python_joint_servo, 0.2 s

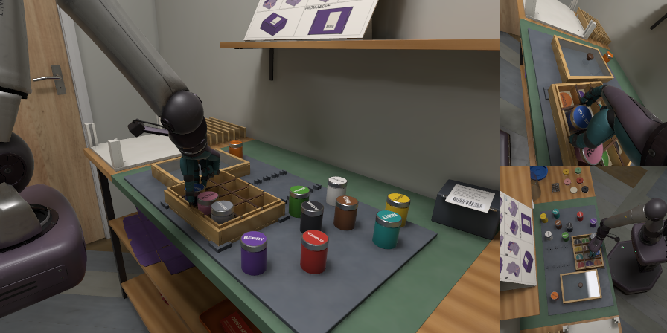R joints -26 20 -39 131 -99 -43 58, 411 42 74, -2 0 -100, 70 71 -1, 68, tips 15 5 124, 24 88 126, 6 88 125, -10 41 65, -22 40 58. Torso joints 603. Base. Camera 93 -549 394, 59 72 -37, 77 -64 -1
arm.servo_j([-0.449, 0.355, -0.689, 2.279, -1.735, -0.746, 1.009])
arm.gripper.move(0.068)
arm.move_thumb(0.015, 0.005, 0.124)
arm.move_index(0.024, 0.088, 0.126)
arm.move_middle(0.006, 0.088, 0.125)
arm.move_ring(-0.010, 0.041, 0.065)
arm.move_little(-0.022, 0.040, 0.058)
torso.move(0.603)
base.move(0.000, 0.000, 0.000)

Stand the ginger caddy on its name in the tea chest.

arm.servo_j([-0.490, 0.284, -0.717, 2.258, -1.852, -0.734, 1.139])
arm.gripper.move(0.069)
arm.move_index(0.024, 0.088, 0.125)
arm.move_ring(-0.010, 0.040, 0.066)
arm.move_little(-0.021, 0.040, 0.058)
